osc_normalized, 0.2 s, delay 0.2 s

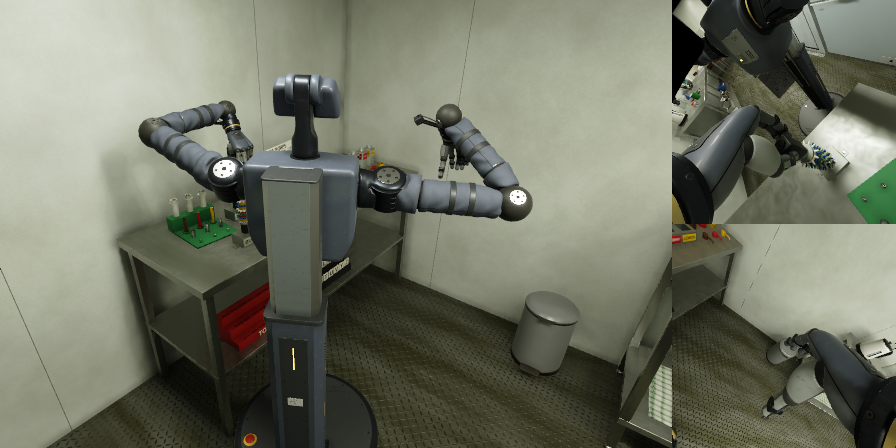R 331 -430 1179, 0 0 -100, 87 -50 0, 96, tips 15 -12 123, 21 106 124, 4 106 125, -13 107 122, -28 104 102. L 409 317 1115, 0 -1 -100, 73 69 -1, 20, tips 20 -29 124, 23 -65 126, 7 -62 124, -10 -43 56, -22 -42 51. Base. Camera -953 -188 1613, 88 9 -46, 11 -99 2

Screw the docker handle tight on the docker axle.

[0.000, 0.000, 0.000, 0.000, 0.000, 0.000, -1.00, 0.000, 0.000, 0.000, 0.000, 0.000, 0.000, 0.000, 0.000, 0.000, 0.000, 0.000, 0.000, 0.000, 0.000, 0.000, -0.002, 0.000, 0.000, 0.006, -0.011, -0.088, 0.90, -0.007, 0.005, 0.000, 0.000, 0.000, 0.000, 0.002, -0.007, 0.005, 0.000, 0.000, 0.000, 0.000, 0.000, 0.000, 0.000, 0.000, 0.000]
